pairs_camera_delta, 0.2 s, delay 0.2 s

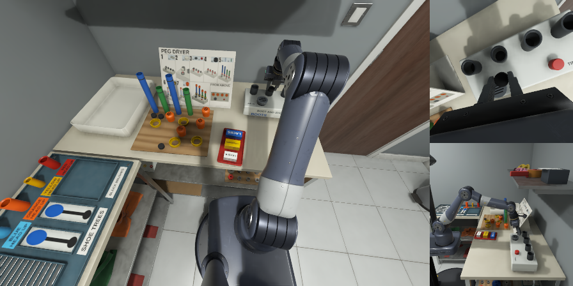R 299 -292 778, 8 25 96, 97 22 -14, 29. Base. Head 0 56. Camera 643, 0 -56 -83

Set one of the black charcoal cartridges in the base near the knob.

position x=+85 y=-27 z=+21 rotation rx=+0.3 ry=+3.3 rz=+4.1 grip=-5 | base forward=+0 left=+0 turn_left=+0.0
